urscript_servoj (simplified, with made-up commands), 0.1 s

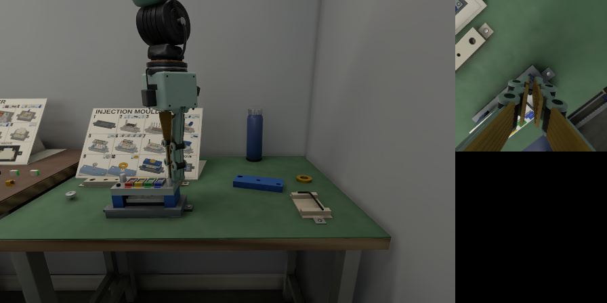R joints 31 44 113 0 23 20, 638 -366 879, 0 0 -100, -77 -63 0, 7. Torso joints 167. Base. Camera 97 -494 1089, 96 -1 -28, -1 -100 -1
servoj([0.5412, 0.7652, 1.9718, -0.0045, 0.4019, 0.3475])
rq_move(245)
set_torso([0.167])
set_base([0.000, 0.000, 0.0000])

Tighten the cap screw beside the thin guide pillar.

servoj([0.5435, 0.7648, 1.9730, -0.0017, 0.4014, 0.4636])
rq_move(248)
set_base([0.000, 0.000, 0.0001])
